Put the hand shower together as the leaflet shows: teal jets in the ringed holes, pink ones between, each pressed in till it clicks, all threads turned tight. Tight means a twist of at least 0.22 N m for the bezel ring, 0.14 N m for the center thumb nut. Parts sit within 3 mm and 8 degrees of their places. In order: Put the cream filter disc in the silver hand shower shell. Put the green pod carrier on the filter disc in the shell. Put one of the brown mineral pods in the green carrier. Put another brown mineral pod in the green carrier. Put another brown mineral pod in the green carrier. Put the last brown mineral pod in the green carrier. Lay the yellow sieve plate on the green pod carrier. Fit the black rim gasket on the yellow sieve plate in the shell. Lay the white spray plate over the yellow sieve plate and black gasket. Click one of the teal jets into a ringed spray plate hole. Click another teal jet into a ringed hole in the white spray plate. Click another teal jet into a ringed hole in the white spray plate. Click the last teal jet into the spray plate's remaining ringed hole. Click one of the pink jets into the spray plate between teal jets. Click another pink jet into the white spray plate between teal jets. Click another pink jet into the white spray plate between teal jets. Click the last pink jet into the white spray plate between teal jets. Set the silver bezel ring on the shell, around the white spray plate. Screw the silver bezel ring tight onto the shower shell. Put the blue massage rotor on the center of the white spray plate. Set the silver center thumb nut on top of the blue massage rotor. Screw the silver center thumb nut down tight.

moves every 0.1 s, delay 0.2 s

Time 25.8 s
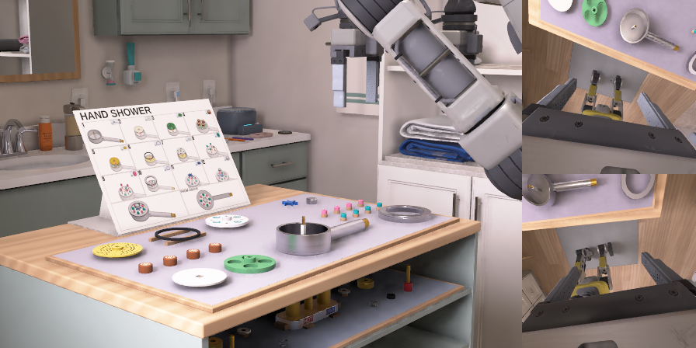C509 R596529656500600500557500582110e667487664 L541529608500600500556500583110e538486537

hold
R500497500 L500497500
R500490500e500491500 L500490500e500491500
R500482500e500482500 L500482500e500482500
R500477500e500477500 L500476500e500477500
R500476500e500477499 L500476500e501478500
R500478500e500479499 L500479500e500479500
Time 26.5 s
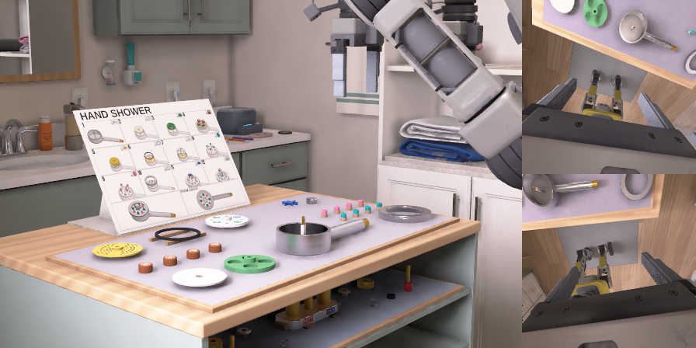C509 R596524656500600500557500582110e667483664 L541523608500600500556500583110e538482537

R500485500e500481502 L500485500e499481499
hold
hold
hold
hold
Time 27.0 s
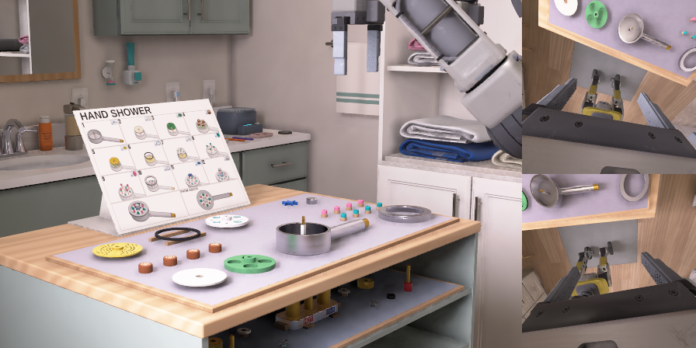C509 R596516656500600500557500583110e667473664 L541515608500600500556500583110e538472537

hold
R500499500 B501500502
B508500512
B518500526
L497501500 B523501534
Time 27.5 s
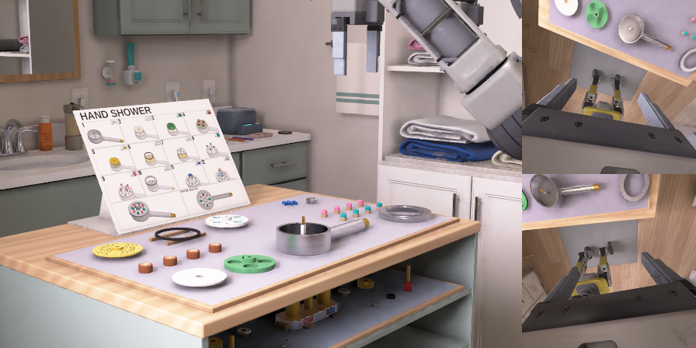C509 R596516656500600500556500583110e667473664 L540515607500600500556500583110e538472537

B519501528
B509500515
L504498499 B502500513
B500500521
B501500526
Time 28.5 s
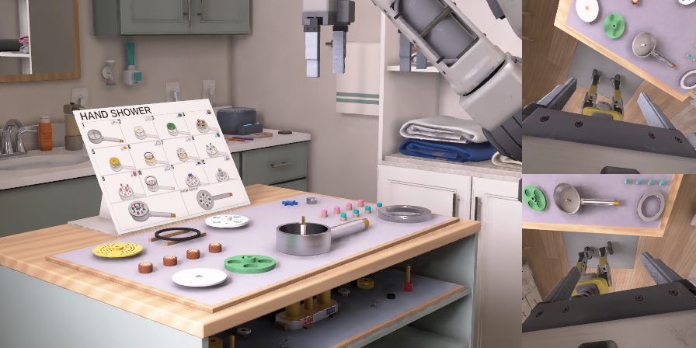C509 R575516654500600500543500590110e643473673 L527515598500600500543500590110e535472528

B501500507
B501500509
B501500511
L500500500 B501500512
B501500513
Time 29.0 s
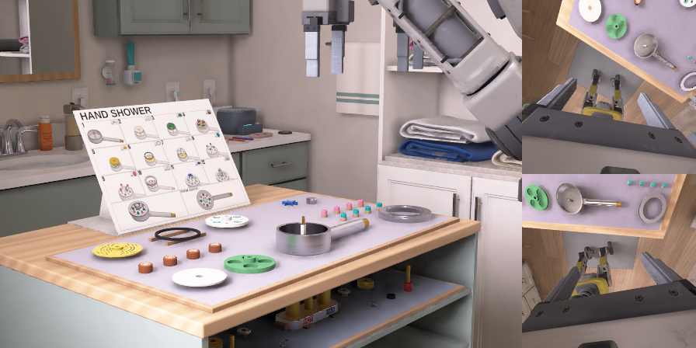C509 R572516653500600500541500591110e641473674 L526515596500600500541500591110e536472526

B501500514
B501500515
B501500515
B501500516
B501500517
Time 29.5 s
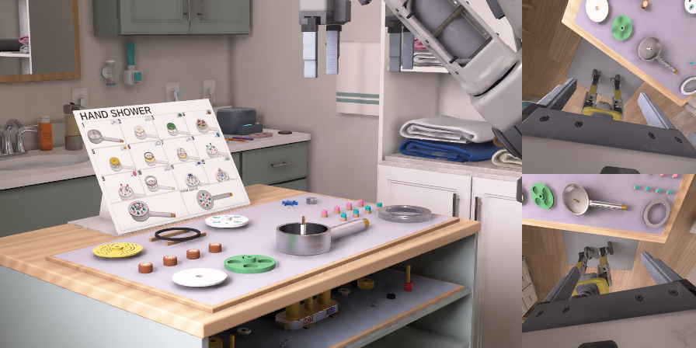C509 R567516651500600500536500593110e635473675 L524515591500600500536500593110e537472522

B501500518
B501500518
B501500518
B501500517
B501500517
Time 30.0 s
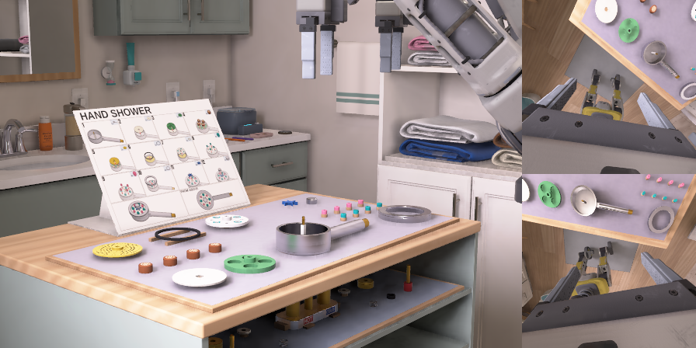C509 R561516647500600500530500595110e627473675 L522515585500600500530500595110e540472517

B501500517
B501500516
B501500515
B501500514
B501500513
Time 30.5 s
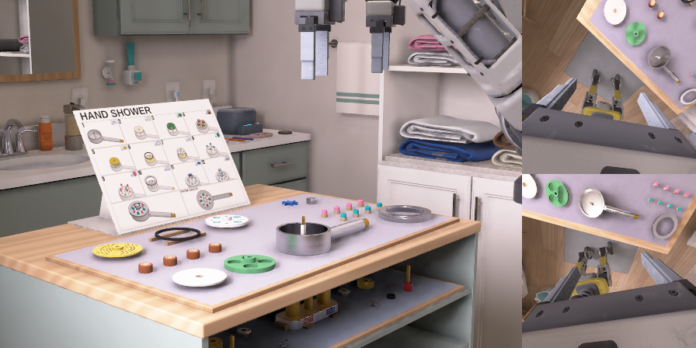C509 R556516643500600500524500597110e620473676 L520515579500600500524500597110e543472512

B501500512
B501500511
B501500510
B501500508
B500500506
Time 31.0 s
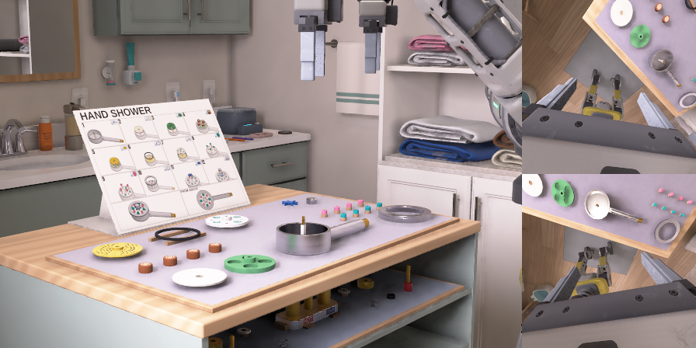C509 R552516640500600500520500598110e614473676 L519515574500600500520500598110e545472508

B500500504
B500500503
hold
hold
hold
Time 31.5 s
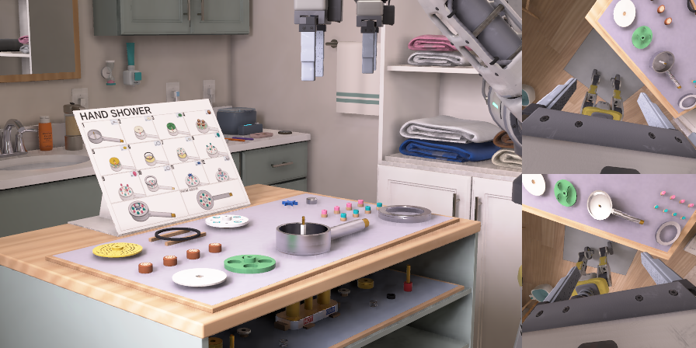C509 R550516639500600500518500598110e611473676 L519515572500600500518500598110e546472507

B500500501
B500500503
B500500503
B500500503
B501500504
B501500505
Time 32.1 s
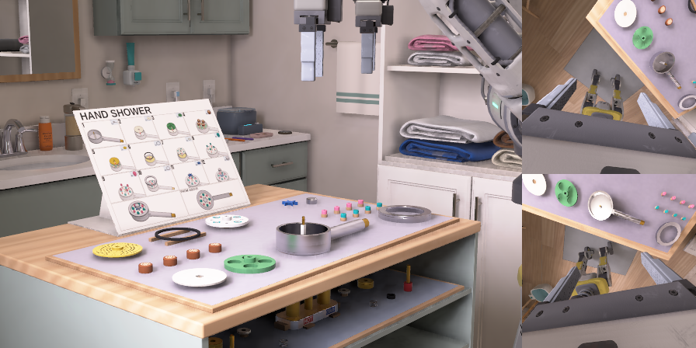C509 R550516639500600500517500599110e611473676 L519515572500600500517500599110e546472506

B500500505
B500500505
B500500506
B501500506
B501500507
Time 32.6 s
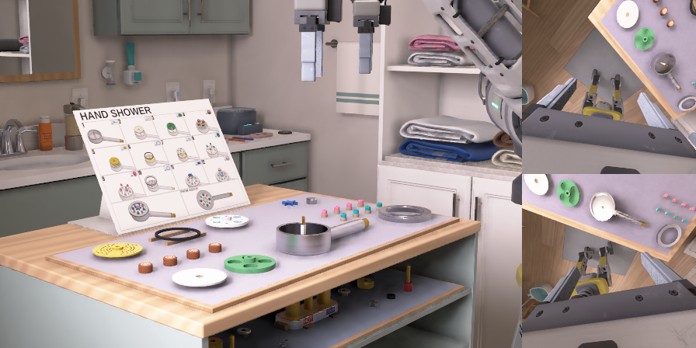C509 R548516637500600500515500599110e609473675 L519515570500600500515500599110e547472505

B500500507
B500500508
B500500508
B501500508
B501500508
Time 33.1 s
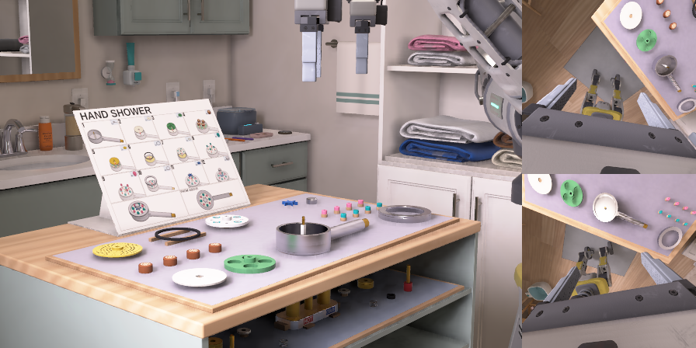C509 R546516636500600500513500599110e606473675 L519515567500600500513500599110e548472503

B501500508
B500500509
B500500509
B501500509
B501500509
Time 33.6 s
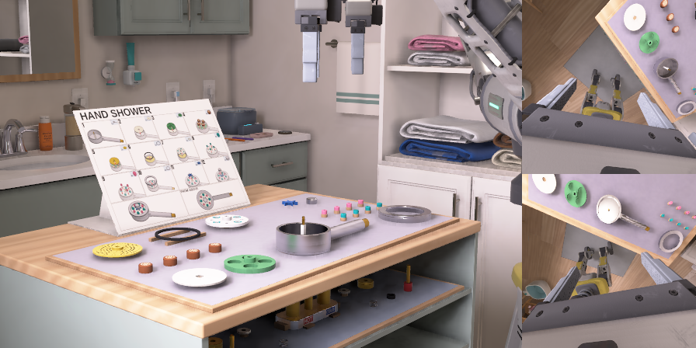C509 R544516633500600500510500600110e602473675 L518515564500600500509500600110e550472501

B501500509
B500500509
B500500509
B501500509
B501500509
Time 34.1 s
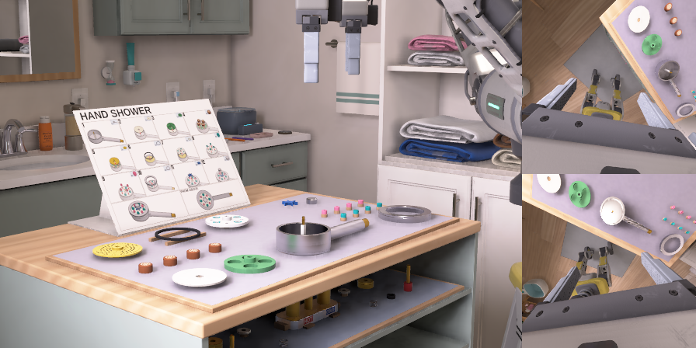C509 R541516631500600500506500600110e598473674 L518515561500600500506500600110e552472499

B501500508
B500500508
B500500508
B500500508
B501500507
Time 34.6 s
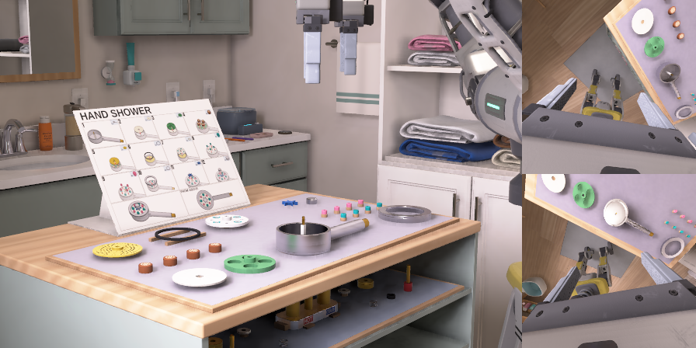C509 R539516628500600500503500600110e594473673 L518515558500600500503500600110e554472497

B501500507
B501500506
B500500506
B500500505
B500500505
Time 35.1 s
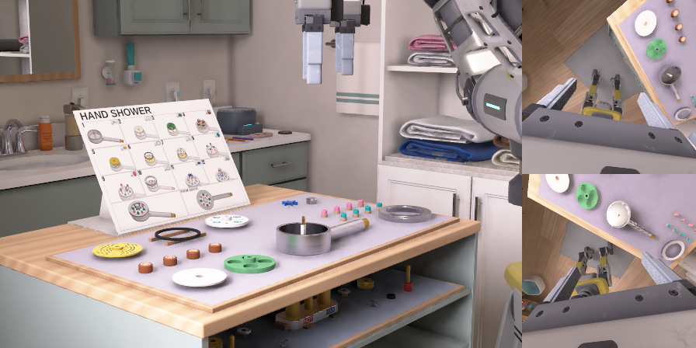C509 R537516626500600500500500600110e591473673 L518515555500600500500500600110e556472495

B501500505
B501500504
B500500503
B500500503
hold
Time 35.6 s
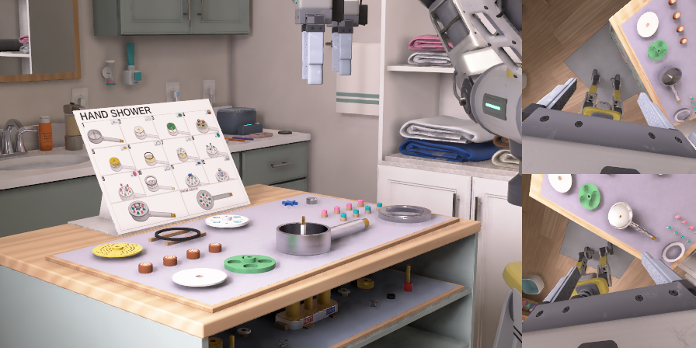C509 R535516625500600500499500600110e589473672 L518515553500600500498500600110e557472494

B500500501
hold
B500500502
B501500508
B501500520
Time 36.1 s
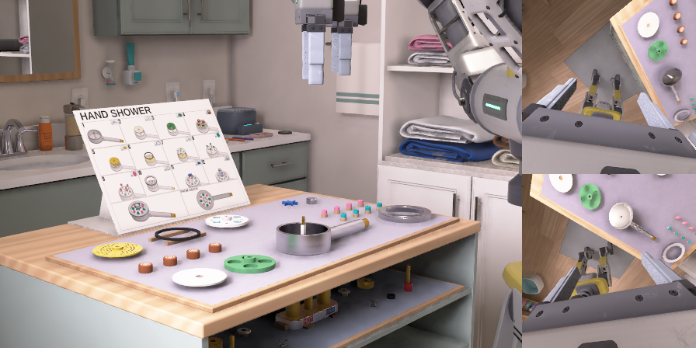C509 R535516624500600500498500600110e588473672 L518515553500600500498500600110e557472493

B502500534
R500500499 L500500499 B503500548
B504500558
R499500499 L500500499 B505500566
L500500499 B505501572
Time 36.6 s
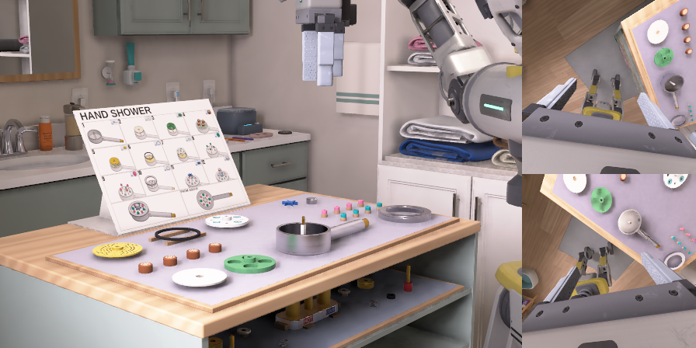C509 R528516614500600500486500599110e577473669 L519515541500600500486500599110e563472488

R500500499 B505501575
B505500573
B505500569
B504500563
B503500555
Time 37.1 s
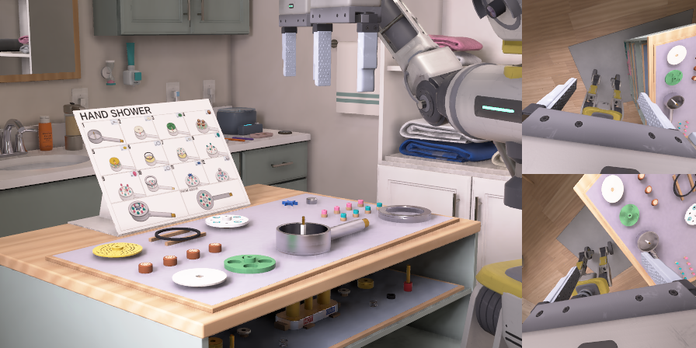C509 R516516587500600500460500592110e549473654 L527515515500600500460500592110e583472476

B503500543
B502500529
B501500515
R500500502 L499500502
hold
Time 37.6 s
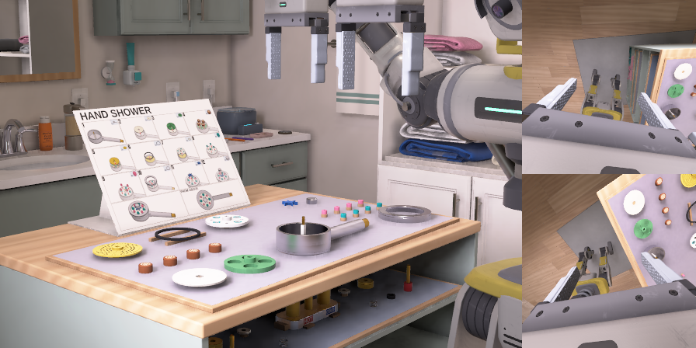C509 R512516570500600500446500584110e532473639 L535515500500600500446500584110e599472471

hold
hold
hold
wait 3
R498501498499500501500
R494503496498501502500
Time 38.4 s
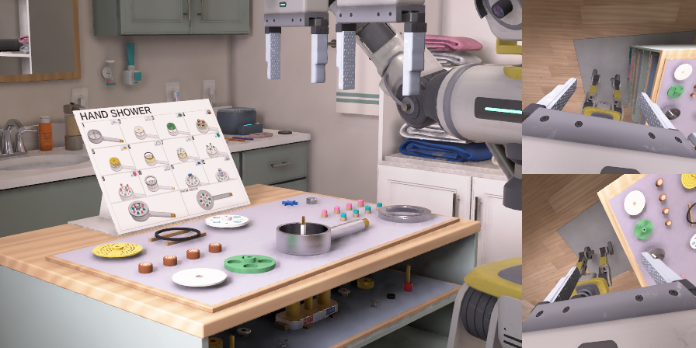C509 R512516570500600500446500584110e532473639 L535515501500600500446500584110e599472471

R490505494497502502500
R487506492495503503500
R483507489494503505500
R479508487492504506500
R476509485491504507500
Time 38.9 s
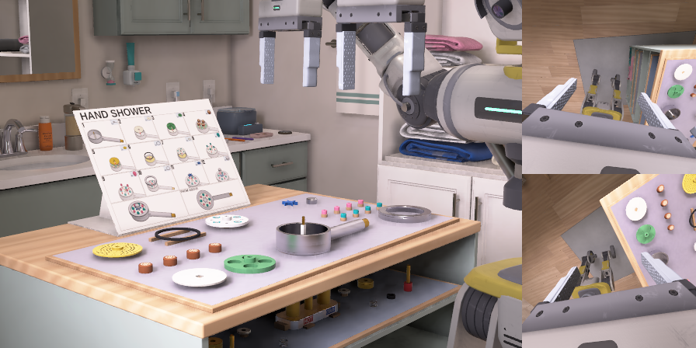C509 R508518568496600495448502585110e531474639 L535515501500600500446500584110e599472471

R472510483490504508500e491509502
R469510482488504509500
R467509481487504510500
R465508480486504511500
R464508479485503511500
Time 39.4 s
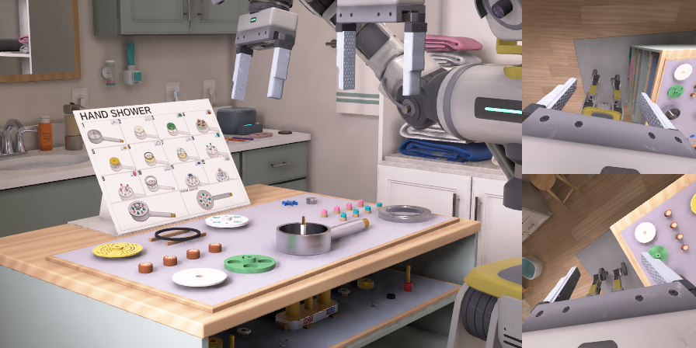C509 R494522559483596479453511588110e527477639 L535515501500600500446500584110e599472471

R463507478484502512500
R464506478483501513500e489515504
R466504478482500513500e489517504
R469502479482498513500
R473501479481497513500
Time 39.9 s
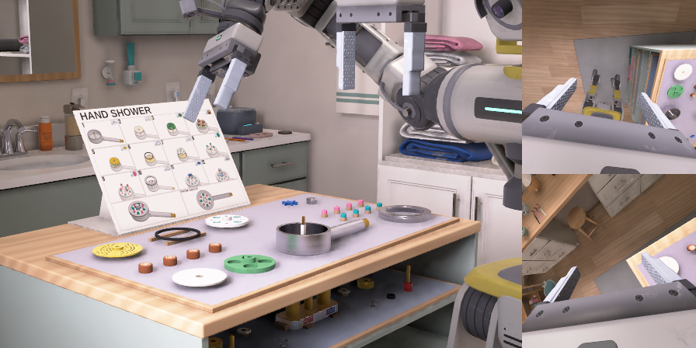C509 R475527548463581455454526585110e522483640 L535515501500600500446500584110e599472471

R479500479481495512500
R486500481481492512500
R492501482481489512500
R500501484482487512500e493519505
R507502487486484515500e495514504
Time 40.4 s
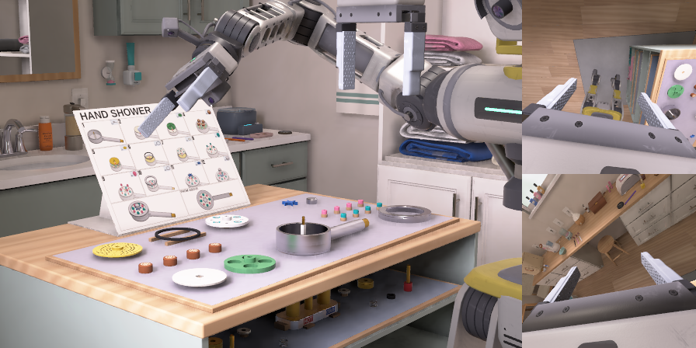C509 R462527536453552429440541569110e517492642 L535515501500600500446500584110e599472471

R510503490495481522500e497508500
R510506492505480530500e497502497
R510509494511481534500e498497494
R512513495513480535500e498495493
R514518497514478534500e498494493
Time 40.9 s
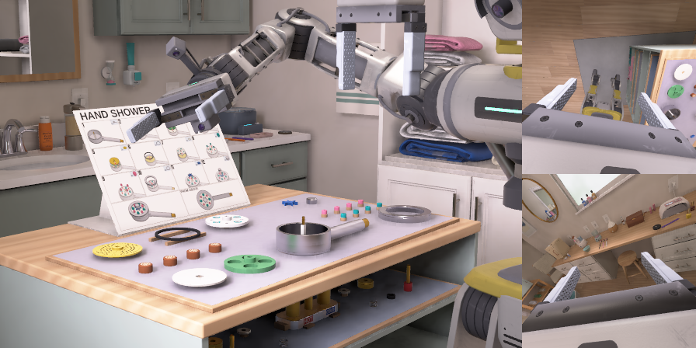C509 R465529530467525409411523539110e514498643 L535515501500600500446500584110e599472471

R516524501516477532500e498494492
R518529505517476530500e499494493
R517533509517476529500e499494493
R516536513518475527500e499494493
R514538518519475524500e499495493
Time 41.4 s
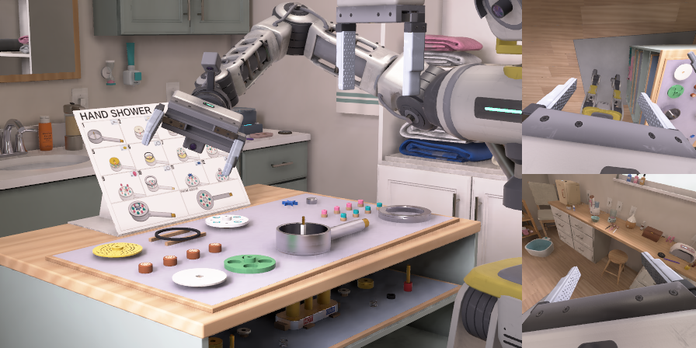C509 R474540529488535407409459496110e513495639 L535515501500600500446500584110e599472471

R512539524520475522500e499495493
R509538528520475520500e499494493
R505537532521476518500e499494493
R503536535521477517500e499495493
R500532537520479515500e500495494
